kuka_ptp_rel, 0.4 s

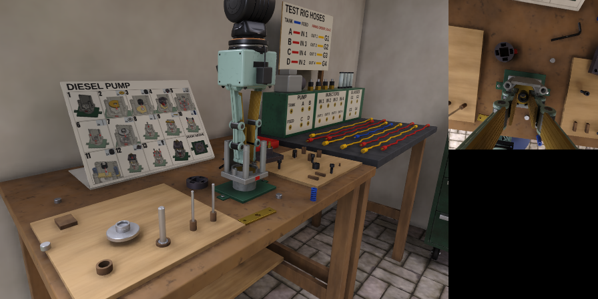R joints 7 25 126 0 29 -8, 608 -67 91, 0 0 -100, 3 -100 0, 23. Torso joints 50. Camera 141 435 283, 71 -65 -26, -68 -74 1

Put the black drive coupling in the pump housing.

PTP_REL {A1 0.00, A2 0.22, A3 0.30, A4 0.01, A5 -0.52, A6 -0.01}
GRIP(14.8)
